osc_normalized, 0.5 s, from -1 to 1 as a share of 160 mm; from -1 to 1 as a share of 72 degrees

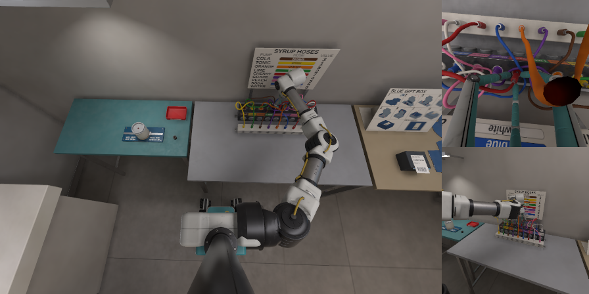R 732 -387 152, 13 -5 -99, 45 89 2, 26, tips 0 -19 200, 17 10 200, -16 10 199. Base. Head 0 68. Camera 34 -9 1168, 37 0 -93, 0 -100 0

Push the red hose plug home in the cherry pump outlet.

[0.000, 0.000, 0.000, 0.000, 0.000, 0.000, 0.83, 0.000, 0.053, 0.000, -0.040, -0.024, -0.007, 0.025, -0.018, -0.001, 0.000, 0.000, 0.000, 0.000, 0.000]
